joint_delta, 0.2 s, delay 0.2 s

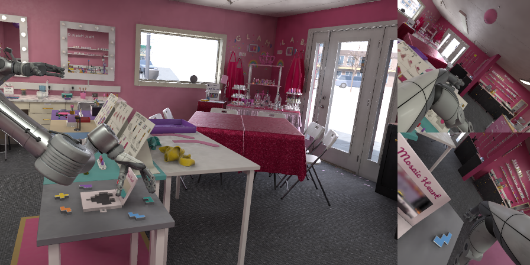R joints 28 60 -54 119 17 -93 73, 562 -386 903, -11 -32 -94, 94 -33 0, 104, tips 9 -10 133, 25 112 135, 6 113 135, -11 113 131. L joints 9 48 25 121 -92 55 -117, 519 281 1290, 29 -94 -17, -96 -28 -9, 104, tips 9 10 133, 25 -112 135, 7 -113 135, -11 -113 131. Torso joints 800. Base. Camera -65 -1308 1371, 70 69 -21, 71 -70 7

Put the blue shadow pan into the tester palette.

R500499500501499498501491t500500500i496500500m499468493r499473500 B500500500
